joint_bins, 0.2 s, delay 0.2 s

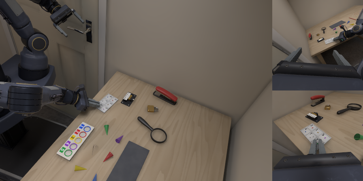R joints -2 68 30 119 16 -53 122, 467 97 20, 68 50 -55, 59 -81 0, 7. L joints 57 -37 -29 137 46 77 34, 217 336 286, 88 -24 -42, -41 -81 -41, 110. Torso joints 482. Camera 780 -573 880, -12 70 -70, 95 30 13

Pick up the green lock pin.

128 128 128 128 128 128 128 9 128 128 128 128 128 128 128 255 128
